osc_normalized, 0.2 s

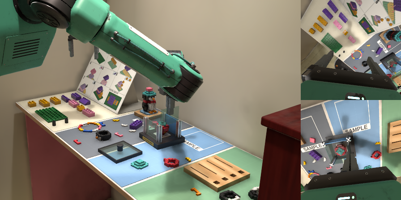R 633 -237 143, 0 0 -100, -37 -93 0, 2. L 660 241 291, 0 0 -100, 29 -96 0, 110. Base. Camera -616 -992 709, 78 53 -34, 57 -82 2

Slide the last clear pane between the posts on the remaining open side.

[-0.002, -0.001, -0.093, 0.000, 0.000, 0.000, 1.00, 0.000, 0.000, 0.000, 0.000, 0.000, 0.000, -1.00, 0.000, 0.000, 0.000]
